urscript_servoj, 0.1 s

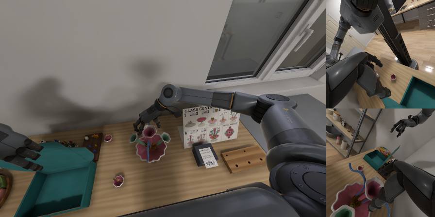R joints 58 54 -70 97 -66 53 117, 443 5 304, -3 10 -99, -19 98 11, 92, tips 17 -9 123, 28 97 126, 6 102 125, -13 41 66. L joints 42 124 -50 122 150 -84 -110, 321 386 416, -1 0 -100, 46 89 0, 47, tips 17 -3 124, 27 -89 125, 6 -44 75, -13 -40 66. Torso joints 825. Base. Head -10 48. Camera 128 -14 798, 66 -12 -74, -18 -98 0
servoj([1.0071, 0.9448, -1.2189, 1.6986, -1.1585, 0.9243, 2.0398]) # right
rq_move(11) # right
set_thumb([0.017, -0.009, 0.123]) # right
set_index([0.028, 0.097, 0.126]) # right
set_middle([0.006, 0.102, 0.125]) # right
set_ring([-0.013, 0.041, 0.066]) # right
servoj([0.7304, 2.1639, -0.8720, 2.1210, 2.6242, -1.4701, -1.9225]) # left
rq_move(130) # left
set_thumb([0.017, -0.003, 0.124]) # left
set_index([0.027, -0.089, 0.125]) # left
set_middle([0.006, -0.044, 0.075]) # left
set_ring([-0.013, -0.040, 0.066]) # left
set_torso([0.825])
set_base([0.000, 0.000, 0.0000])
set_head([-0.1760, 0.8383])

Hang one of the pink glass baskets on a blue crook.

servoj([1.0635, 0.9749, -1.1834, 1.7299, -1.1164, 0.9804, 2.0869]) # right
rq_move(10) # right
set_index([0.029, 0.101, 0.125]) # right
set_ring([-0.013, 0.041, 0.067]) # right
servoj([0.7303, 2.1631, -0.8718, 2.1203, 2.6238, -1.4704, -1.9222]) # left
rq_move(131) # left
set_index([0.027, -0.090, 0.125]) # left
set_base([0.000, 0.000, 0.0001])
